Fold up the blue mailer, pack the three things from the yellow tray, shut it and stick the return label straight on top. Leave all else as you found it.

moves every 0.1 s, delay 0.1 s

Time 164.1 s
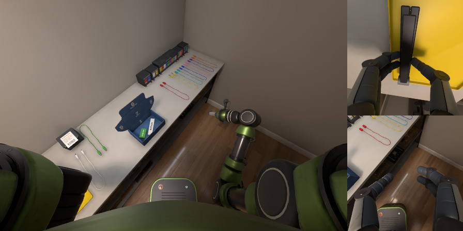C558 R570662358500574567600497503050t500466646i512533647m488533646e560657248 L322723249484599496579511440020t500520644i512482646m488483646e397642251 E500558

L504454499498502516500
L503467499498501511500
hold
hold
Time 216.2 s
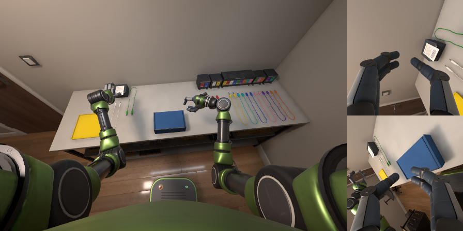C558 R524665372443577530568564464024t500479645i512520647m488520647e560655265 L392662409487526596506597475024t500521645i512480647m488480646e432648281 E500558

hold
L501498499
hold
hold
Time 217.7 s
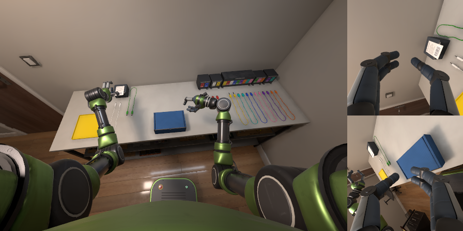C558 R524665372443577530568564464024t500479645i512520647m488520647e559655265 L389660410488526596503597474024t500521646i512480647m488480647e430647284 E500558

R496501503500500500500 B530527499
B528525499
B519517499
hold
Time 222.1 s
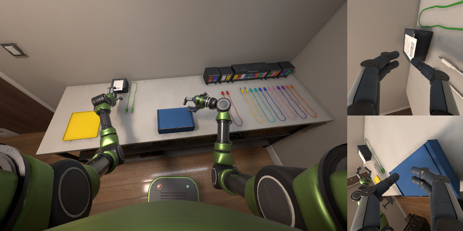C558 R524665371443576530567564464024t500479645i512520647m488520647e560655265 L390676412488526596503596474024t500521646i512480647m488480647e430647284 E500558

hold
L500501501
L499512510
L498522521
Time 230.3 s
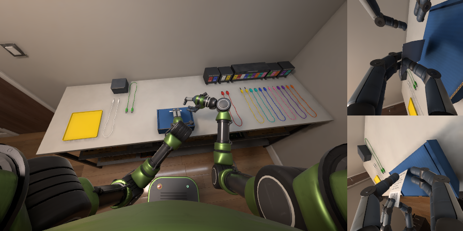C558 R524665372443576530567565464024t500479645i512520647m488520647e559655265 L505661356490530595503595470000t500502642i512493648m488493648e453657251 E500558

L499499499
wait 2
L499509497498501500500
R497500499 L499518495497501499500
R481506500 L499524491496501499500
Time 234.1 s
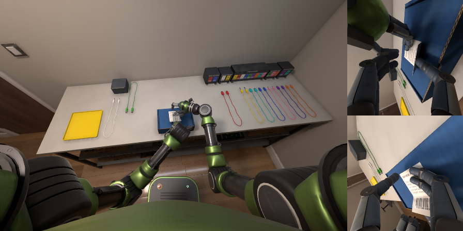C558 R504680373444577531568564464021t500479645i512517646m488517646e556655264 L505674352491544589504590456035t500531645i512478647m488478647e452657251 E500558

Rm500519503 Lt500500501
Ri500520504 Lt500500501
Rm500520503 L500501500t500500501
Ri500521504m500520504 L500501498t500499500
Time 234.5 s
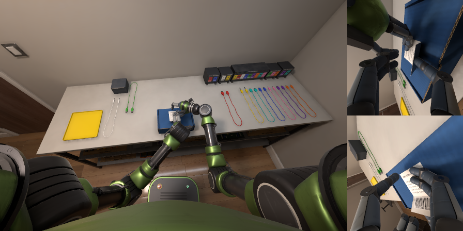C558 R504679373444577531568564464022t500479645i512518646m488518646e556655264 L505674352491544589504590456033t500528646i512478647m488478647e452657251 E500558

L500500496t500499500
Rm500520504 L500500495
Ri500522504 L501499494t500497499
Rm500521504 L501499493t500496499
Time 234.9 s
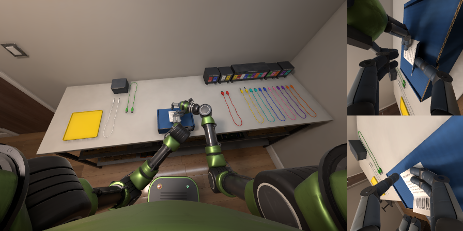C558 R504679372444576531568564464023t500479645i512518646m488518646e556655264 L505674351491544589504590456034t500530647i512478647m488478647e451657250 E500558

Ri500522505 L501498492t500495499
R500500500500500500500m500521504 L500499501t500493498
Ri500523505 Lt500492498
Rm500520503 Lt500493498
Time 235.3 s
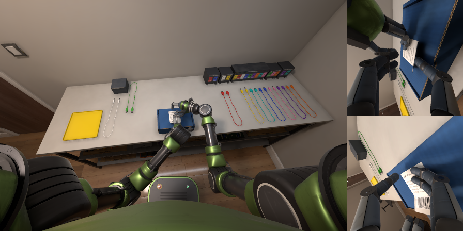C558 R503678372444577531568564464026t500479645i512521648m488522648e556655263 L506675350491544590504590457032t500527646i512478647m488478647e451657249 E500558

Ri500518502m500516502 L500498499t500495498
Rm500514501
Ri500515501m500512501
Ri500514501m500511501
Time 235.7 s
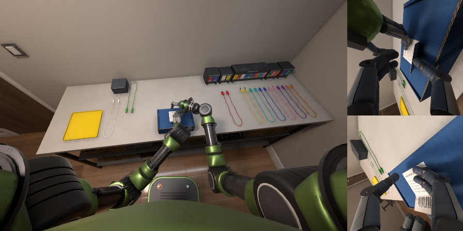C558 R503678372443576531567565464029t500479645i512524649m488526648e556655263 L506674350491544589504590456030t500525645i512478647m488478647e451657249 E500558

Ri500513501m500510502
R502507498m500509502
R503514497i500512501m500508502 L500498499t500497499
R504519496499500500500i500511501m500507502 Lt500499500
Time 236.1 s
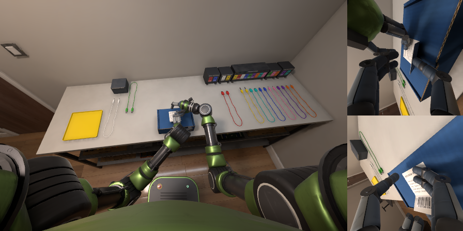C558 R503678372443576531567565464028t500479645i512524648m488524648e556655263 L506674350491544589504590456028t500523645i512478647m488478647e451657249 E500558

R503519497i500511502m500508502 Lt500500501
Ri500514503m500511503 Lt500501501
hold
Ri500519504m500516504
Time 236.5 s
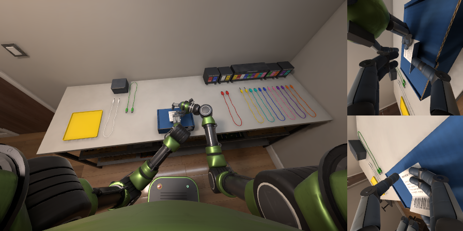C558 R504680372443576531568564464020t500479645i512516645m488516646e556655264 L505674351491544589504590456028t500523645i512478647m488478647e451657250 E500558

Ri500520504m500517504
Ri500521504m500518504 L500501500
Ri500522504 L500502499
Rm500519504 L500504498
Ri500523504m500520504 L500504497
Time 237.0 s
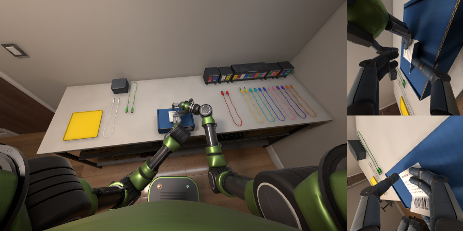C558 R504680372444577531568564464020t500479645i512516645m488516646e556655264 L505674350491544589504590456028t500523645i512478647m488478647e451657250 E500558

Ri500524504m500521504 L500503496
Ri500525504 L500502495
Rm500522504 L501501495
R499514499i500526505m500522504 L501501495
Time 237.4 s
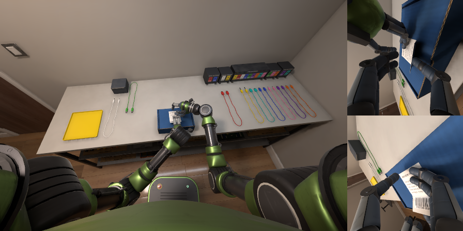C558 R504680372444577531568564464021t500479645i512517645m488517646e556655264 L506675348491544589505590456028t500523645i512478647m488478647e450657249 E500558

Rm500523504 L501500495
Ri500527505m500523504 L500500495
Rm500524504 L500500495
Ri500528504 L500500495
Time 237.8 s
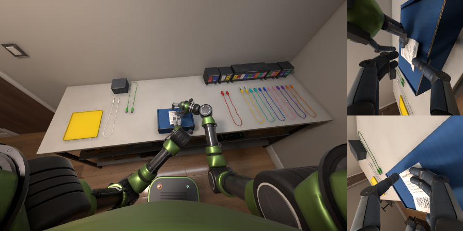C558 R504680372444576531568564464022t500479645i512517646m488518646e556655264 L506675346491544589504590456028t500523645i512478647m488478647e449657248 E500558

Rm500524504 L501500495
Ri500529504m500525504 L501500495
L501500495
Ri500530504m500526504 L500500497
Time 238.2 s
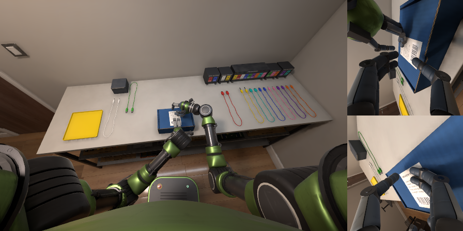C558 R504679372444576531568565464022t500479645i512518646m488518646e556655264 L506675344491544589504590456028t500523645i512478647m488478647e449657247 E500558

hold
Rm500526504
Ri500531504m500527504
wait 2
Ri500532504m500528504
L501501502
L501502502
Ri500532504
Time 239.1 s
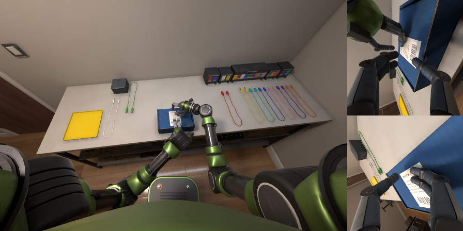C558 R504679373443576531568565465023t500479645i512519646m488519646e556655264 L506675344491544589504590456028t500523645i512478647m488478647e448657247 E500558

Ri500533504m500528503
hold
Rm500529503
hold
L494498496500501502500
L482493486500503506500
R501511498 L470488475499504510500i500499500
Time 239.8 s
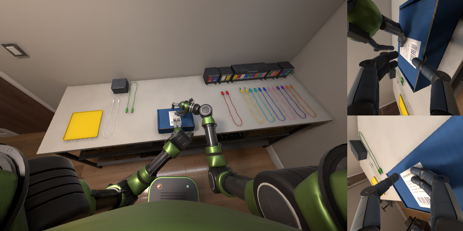C558 R504679373443576532567565465024t500479645i512519646m488520646e556655264 L506675343491544590504590456028t500523645i512478647m488478647e448657246 E500558

R503500498i500533503 L464484470500505512500
R503493492i500533503 L462484468500505513500t500501500m500499500
R502493479 L462484468500505513500
R500499470i500522501m500516501 L469486472500504511500
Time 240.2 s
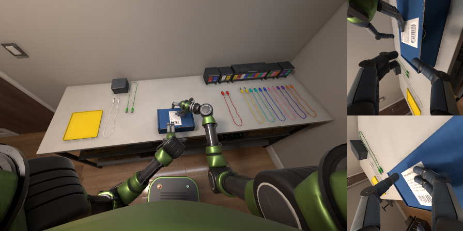C558 R505677371443576531568564464034t500479645i512529649m488530649e556655263 L494670333491543590489589456028t500523645i512477647m488478647e439656238 E500558

R498507470i500515500m500508501 L481491482500502507500
R498515477i500509500m500502501 L493496492500501503500
R498523487i500505500m500499500
R499525493i500504501m500498500
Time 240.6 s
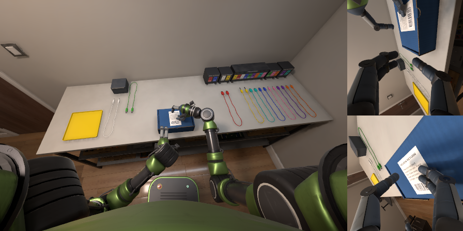C558 R505677363444576532568564465037t500479645i512533649m488533649e557657254 L486666326491542590478587457030t500524645i512477647m488477647e431655233 E500558

R498522496i500505502m500500501
R495513498i500508503m500502502
R493500499i500510503m500505502
R494492493m500506502
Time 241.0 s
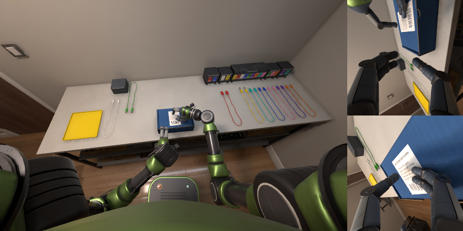C558 R505679362444577531568564464025t500479645i512521647m488521647e556657254 L486666326490542590478587457030t500524645i512477647m488477647e430655233 E500558

R497491480i500510503
R501495472m500499499
R503503473i500501500m500495498
R503511482i500498499m500494498
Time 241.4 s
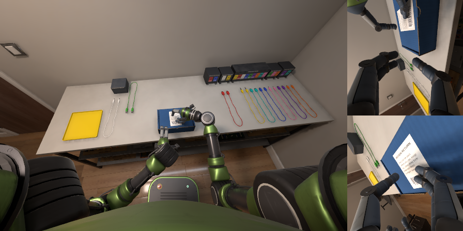C558 R505677356444577530568564464033t500479645i512530650m488526648e558657247 L486666325490543590479587456030t500524645i512477647m488477647e432655232 E500558

R501519492i500496499 L500500499
R500519498i500498499
R499515500
R498506500i500507502
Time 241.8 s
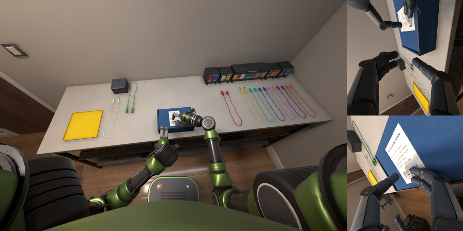C558 R505680352443576531568564464022t500479645i512517646m488518645e558657244 L486666326490542590478587457030t500524645i512477647m488477647e431655233 E500558

R497493501i500509503m500505502
R497478501i500511503m500506502
R498463500
R500452499i500501500m500501500
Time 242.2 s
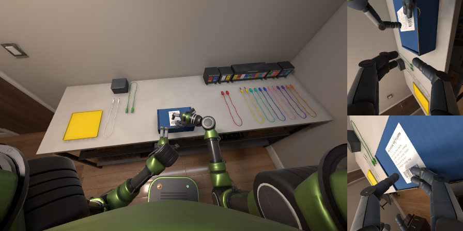C558 R505678352444577530568564464025t500479645i512522647m488520647e558657244 L486667325490543590478587456030t500524645i512477647m488477647e431655232 E500558

R500446498i500496499m500499500
R500453499
R500471500
R500488500
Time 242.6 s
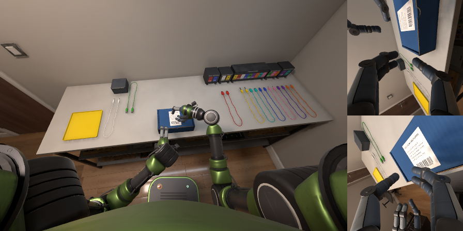C558 R505661352443577530568564464025t500479645i512522647m488520647e557657248 L486666326490542590478587456030t500524645i512477647m488477647e431655232 E500558

hold
hold
hold
hold
hold
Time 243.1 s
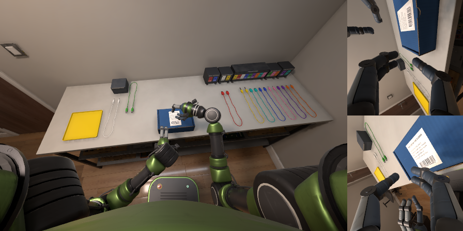C558 R505658352443577530568564464025t500479645i512521647m488520647e557657249 L486666326490543590479587456030t500524645i512477647m488477647e431655232 E500558

L500499498
L500499497
hold
hold
hold
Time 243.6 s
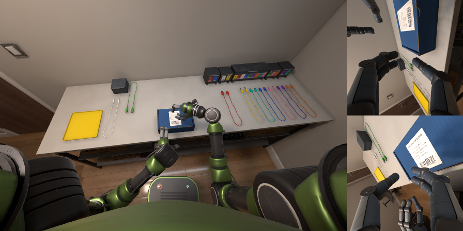C558 R505658352443577530567564464025t500479645i512521647m488520647e557657249 L486666325490543590478587456030t500524645i512477647m488477647e431655232 E500558

hold
hold
hold
hold
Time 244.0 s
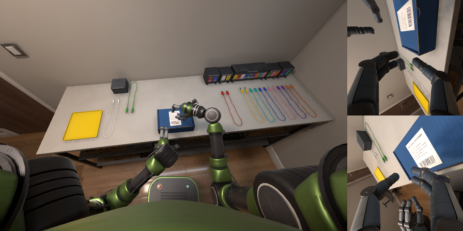C558 R505658352443577530568564464025t500479645i512521647m488520647e557657249 L486666325490543590478587456030t500524645i512477647m488477647e431655232 E500558

hold
hold
hold
hold
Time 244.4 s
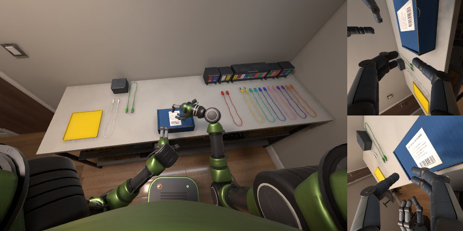C558 R505658352443577530568564464025t500479645i512521647m488520647e557657249 L486666325490543590479587456030t500524645i512477647m488477647e431655232 E500558

done
